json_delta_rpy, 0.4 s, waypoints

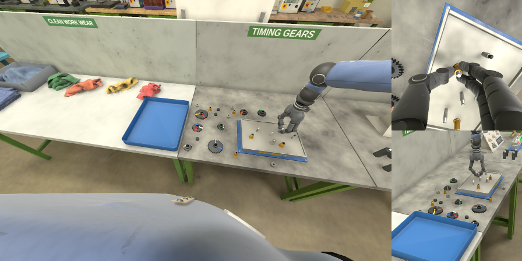R 769 -308 52, -2 -4 -100, -86 -50 4, 4, tips 0 -15 176, 15 13 178, -15 10 178. Base. Camera 126 20 707, 54 21 -81, 35 -93 -1

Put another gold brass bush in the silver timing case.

{"arm": {"position": {"x": -0.1, "y": -0.1, "z": -0.5}, "grip": 0.04, "thumb": {"thumb_x": 0.0, "thumb_y": -1.8, "thumb_z": 0.1}, "index": {"index_x": 0.0, "index_y": 1.6, "index_z": 0.1}, "middle": {"middle_x": 0.0, "middle_y": 1.5, "middle_z": 0.0}}}
